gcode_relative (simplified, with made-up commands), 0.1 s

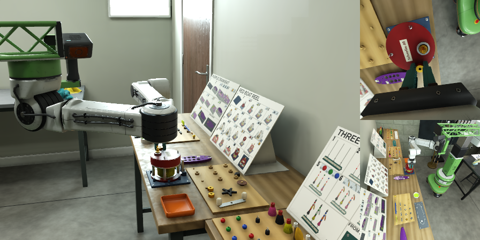R 731 108 111, 0 0 -100, -99 17 0, 19. Base. Camera 372 -1070 564, 34 90 -27, 94 -35 -1

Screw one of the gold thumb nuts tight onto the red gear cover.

G91 G1 X-0.3 Y-0.2 Z-0.3 A0.0 B0.0 C-12.7 S0.0
